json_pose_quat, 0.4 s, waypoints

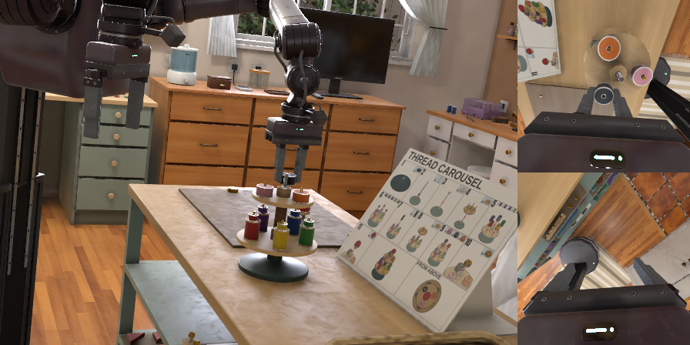R 366 -354 339, -1 0 -100, 0 -100 0, 110. L 502 163 196, -1 1 -100, -75 -67 0, 33. Base. Camera 914 -1335 542, -30 93 -22, 94 33 13
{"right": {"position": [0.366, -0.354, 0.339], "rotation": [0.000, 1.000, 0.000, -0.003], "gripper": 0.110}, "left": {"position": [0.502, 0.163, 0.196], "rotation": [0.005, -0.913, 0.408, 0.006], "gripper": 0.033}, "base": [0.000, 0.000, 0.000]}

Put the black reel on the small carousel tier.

{"right": {"position": [0.366, -0.353, 0.339], "rotation": [-0.001, 1.000, 0.000, -0.003]}, "left": {"position": [0.502, 0.162, 0.180], "gripper": 0.048}}
